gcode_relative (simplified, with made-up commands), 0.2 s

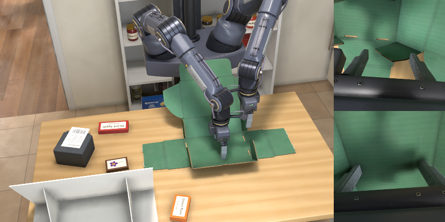R 582 8 15, 0 0 -100, 100 0 0, 110. L 527 120 97, -2 0 -100, -100 0 2, 78. Base. Camera 1828 -299 1218, -78 7 -62, 13 99 -5

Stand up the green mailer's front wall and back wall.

T1 G91 G1 X0.0 Y0.0 Z0.0 A0.0 B0.0 C0.0 S109.7
T2 G91 G1 X13.9 Y-0.9 Z0.8 A0.0 B0.0 C0.0 S76.8
